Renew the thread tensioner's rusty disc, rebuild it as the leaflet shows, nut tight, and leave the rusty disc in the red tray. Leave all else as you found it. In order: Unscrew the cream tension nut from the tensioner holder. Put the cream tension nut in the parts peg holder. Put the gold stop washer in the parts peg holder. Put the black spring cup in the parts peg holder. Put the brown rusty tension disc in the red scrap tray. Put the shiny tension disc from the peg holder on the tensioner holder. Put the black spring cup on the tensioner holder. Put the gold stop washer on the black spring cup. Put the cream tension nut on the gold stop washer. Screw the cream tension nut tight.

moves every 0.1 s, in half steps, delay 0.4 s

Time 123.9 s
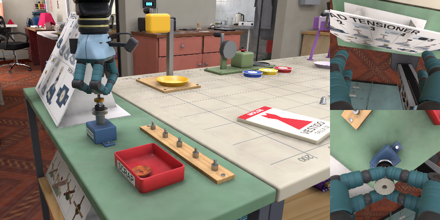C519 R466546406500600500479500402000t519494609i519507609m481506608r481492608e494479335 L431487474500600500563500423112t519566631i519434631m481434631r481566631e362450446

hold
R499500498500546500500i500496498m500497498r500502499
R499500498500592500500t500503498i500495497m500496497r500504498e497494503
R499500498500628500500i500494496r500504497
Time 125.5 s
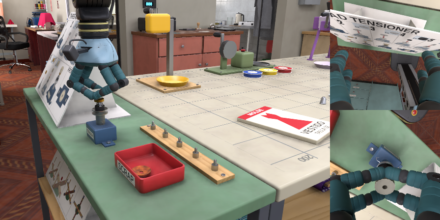C519 R466547406501600500410501544000t519495608i519506609m481505608r481494608e492474336 L431487474500600500563500423112t519566631i519434631m481434631r481566631e362450446

R499498498502646499500e487476504
R499498498500646500500
R499498498500648500500e485478507
R499498498500648500500
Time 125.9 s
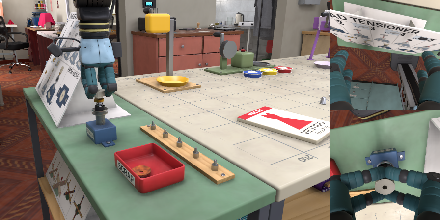C519 R466547406500600500471500596000t519495608i519506609m481505608r481494608e490471336 L431487474500600500563500423112t519566631i519434631m481434631r481566631e362450446

R499498498502648499500e481472506
R499498498502646499500
R499498498500646500500e477470507
R499498498500646500500
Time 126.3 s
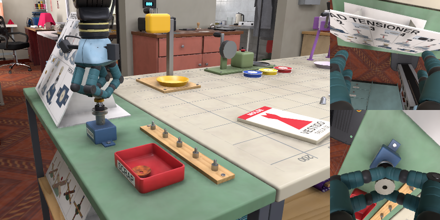C519 R466547406500600500551500586000t519495608i519506609m481505608r481494608e488467337 L431487474500600500564500423112t519566631i519434631m481434631r481566631e362450446

R499498498500646500500
R499498498500646500500e472470511
R499498498500640500500
R499498498499602498500
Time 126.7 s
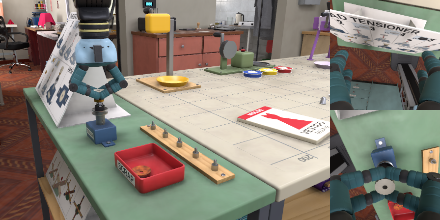C519 R466548406500600500598500521000t519495608i519506609m481505608r481494608e485462338 L431487474500600500564500423112t519566631i519434631m481434631r481566631e362450446

hold
hold
R499498498500506500500
hold
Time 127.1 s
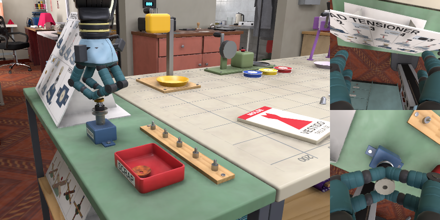C519 R466548406500600500583500444000t519495608i519506609m481505608r481494607e481457339 L431487474500600500563500423112t519566631i519434631m481434631r481566631e362450446

hold
Rt500504497i500494495m500495496r500504497
R499498498500498500500t500498499i500500498m500501499r500499499
Rt500492500i500506500m500507500r500493501
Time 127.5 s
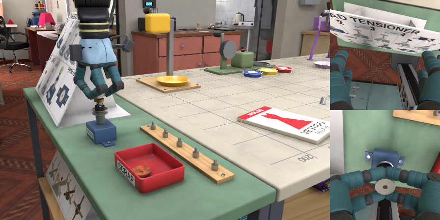C519 R466548406500600500566500425000t519495608i519506609m481505608r481494607e480456340 L431487474500600500563500423112t519566631i519434631m481434631r481566631e362450446

R499498498500490500500t500490501i500509501m500509501r500492502
R501498497500454500500t500492501i500508501m500509501r500492502
R501500496500412500500i500506501m500508501e520522496
R501500496500380500500t500499500i500502500m500504500r500498500
R499500496500364500500m500501500e523528495
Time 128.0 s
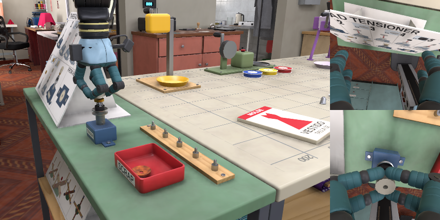C519 R466547406500600500567500426003t519490608i519509608m481509608r481490608e480456340 L431487474500600500564500423112t519566631i519434631m481434631r481566631e362450446

R499498496500358500500m500498500
R499500498500356500500m500498500
R501498497500356500500e522532495
R501500497500356500500
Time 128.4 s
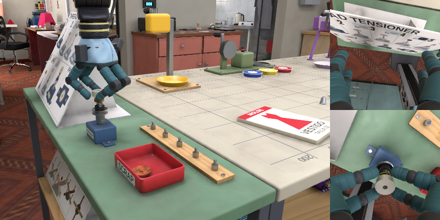C519 R466547406500600500593500464015t519485609i519516609m481517609r481485609e482459339 L431487474500600500564500423112t519566631i519434631m481434631r481566631e362450446

R499498498500356500500e516526497
R499500496498354501500
R499500496498354501500e512524498
R499500498498354501500
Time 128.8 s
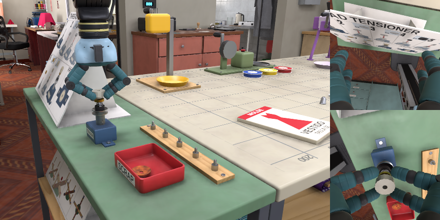C519 R466547406501600500590499543015t519485609i519516609m481515609r481485609e486463337 L431487474500600500564500423112t519566631i519434631m481434631r481566631e362450446

R501498497500356500500
R499498498500356500500e511524496
R499498496500354500500
R499500496500354500500e508522499
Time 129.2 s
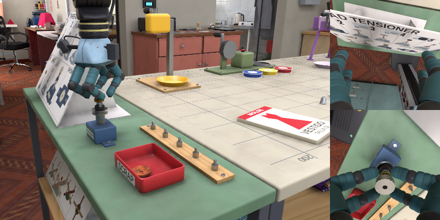C519 R466547406500600500530500595015t519485609i519515609m481515609r481485609e489468337 L431487474500600500563500423112t519566631i519434631m481434631r481566631e362450446

R499500498500354500500
R501500497500356500500e506520500
R499500498500356500500
R499500496500354500500e504516501
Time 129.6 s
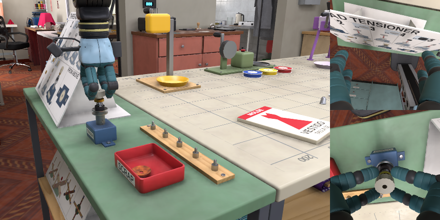C519 R466547406500600500451500587015t519485609i519515609m481515609r481485609e491471336 L431487474500600500563500423112t519566631i519434631m481434631r481566631e362450446

R499498496500354500500
R499498498500354500500
R501500497499356498500e503514501
R501500497500356500500
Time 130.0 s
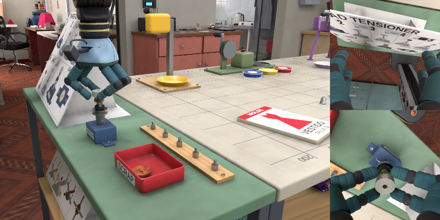C519 R466548406500600500403500524015t519485609i519515609m481515609r481485609e492475336 L431487474500600500564500423112t519566631i519434631m481434631r481566631e362450446

R499500496500354500500
R499498496500354500500e503514501
R499498496500354500500
R499500498500362500500e501510502
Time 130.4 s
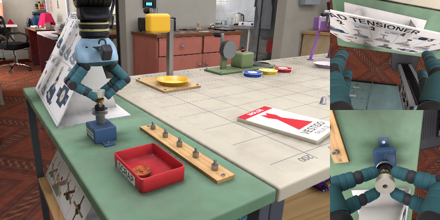C519 R466547406500600500416500446015t519485609i519515609m481515609r481485609e493478335 L431487474500600500563500423112t519566631i519434631m481434631r481566631e362450446

R499500498500400500500
hold
R499498498502478499500
hold
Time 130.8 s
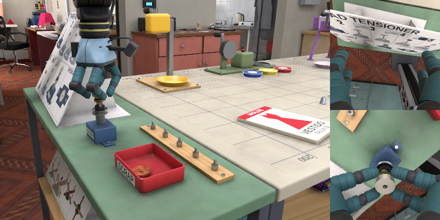C519 R466547406500600500482500402015t519485609i519515609m481515609r481485609e494480335 L431487474500600500563500423112t519566631i519434631m481434631r481566631e362450446

hold
hold
Rt500505500i500495500m500495500r500505500
R501500496500502500500
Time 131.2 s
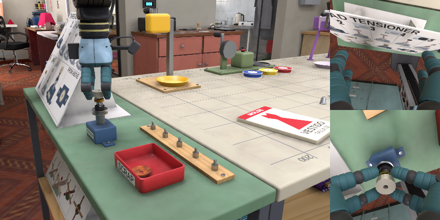C519 R466547406500600500516500401015t519485609i519515609m481515609r481485609e494481335 L431487474500600500564500423112t519566631i519434631m481434631r481566631e362450446

R501500496500504500500t500505500i500495500m500495500r500505500
Rt500505500i500495500m500495500r500505500
R499498498500504500500t500505500i500495500m500495500r500505500
R499498498500510500500t500505500i500495500m500495500r500505500
R499498498500546500500t500501499i500498499m500499499r500502499
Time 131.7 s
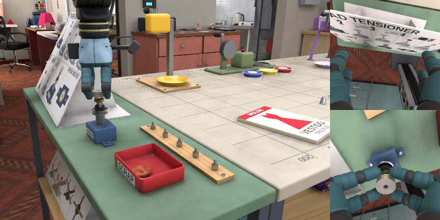C519 R466547406500600500516500401008t519488609i519512609m481512609r481488609e494481335 L431487474500600500563500423112t519566631i519434631m481434631r481566631e362450446

R499500496500586500500t500503498i500495497m500495497r500505497e498492501
R501500496500618500500t500504497i500493495m500493495r500507495
R499498496500636500500t500505497i500493495r500507495e496486501
R499498496500644500500i500493495m500493495r500507495
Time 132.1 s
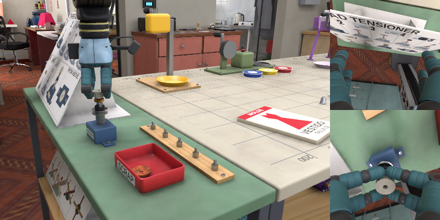C519 R466547406500600500513500401000t519493609i519508610m481508610r481492610e494481335 L431487474500600500563500423112t519566631i519434631m481434631r481566631e362450446

R499498496502646499500t500505496i500492494m500492494r500507494e495486504
R499498496502646499500
R499498498500646500500e493482504
R499498498500648500500
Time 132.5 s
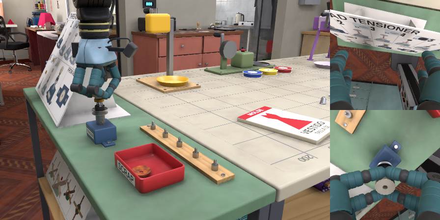C519 R466548406500600500459500409000t519494609i519506609m481506609r481494609e493479335 L431487474500600500563500423112t519566631i519434631m481434631r481566631e362450446

R499498498500648500500
R499498498500648500500r500507495e494484502
R499498498502648499500
R499498498502648499500e492480502
